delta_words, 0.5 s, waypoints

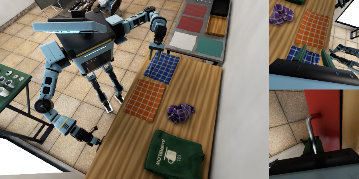R -329 1147 171, 50 84 -20, 78 -54 -32, 12. L 110 803 744, -20 82 -54, -94 0 35, 50. Base. Camera 1852, -5 86 51, 100 5 0

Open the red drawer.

R left 184 away 76 tipaway 1 tipleft 2 close 11 L away 1 B500500500
